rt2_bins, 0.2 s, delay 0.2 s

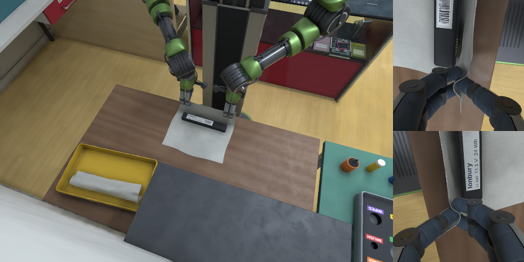R 206 -113 70, 26 -1 -97, 96 -5 26, 0, tips 0 -7 145, 12 1 147, -12 1 147. L 215 77 70, 25 -1 -97, -97 6 -25, 0, tips 0 5 146, 12 -4 147, -12 -4 148. Base. Camera 763 120 902, -45 -16 -88, -29 96 -2

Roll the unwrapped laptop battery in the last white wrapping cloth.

0 138 127 127 128 140 128 255 128 128 128 128 128 128 128 128 128 137 127 127 129 140 128 255 128 128 128 128 128 128 128 128 128 128 128 128
